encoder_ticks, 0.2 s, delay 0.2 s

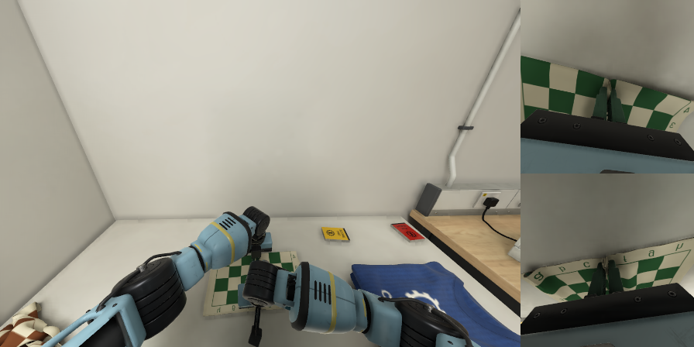R joints 70 13 -77 97 38 -91 71, 459 5 867, 33 4 -94, -11 99 0, 7. L joints 83 -5 -70 39 54 -81 -133, 608 18 865, 11 1 -99, 9 -100 0, 4. Torso joints 485. Base. Head 0 25. Camera 146 0 1441, 91 0 -42, 0 -100 0
2842,2195,1168,3156,2476,1013,2852,7,2987,1993,1256,2491,2664,1122,534,4,485,0,0,2048,2048,2333

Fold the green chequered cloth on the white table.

2854,2196,1181,3173,2492,987,2852,5,2995,2009,1261,2530,2665,1097,548,0,485,0,0,2048,2048,2335
